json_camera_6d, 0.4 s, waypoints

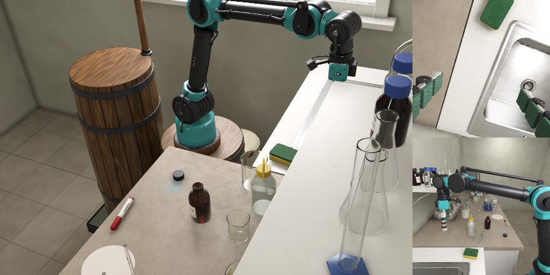R 389 -93 1410, 7 79 61, 33 -59 74, 108. Camera 1055, -7 -79 -60
{"arm": {"position": [0.389, -0.093, 1.410], "rotation": [-0.942, -0.145, 0.302, 0.327, -0.592, 0.736], "gripper": 0.108}}

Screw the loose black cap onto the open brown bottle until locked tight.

{"arm": {"position": [0.271, -0.078, 1.421], "rotation": [-0.997, 0.062, 0.041, -0.005, -0.603, 0.798], "gripper": 0.095}}
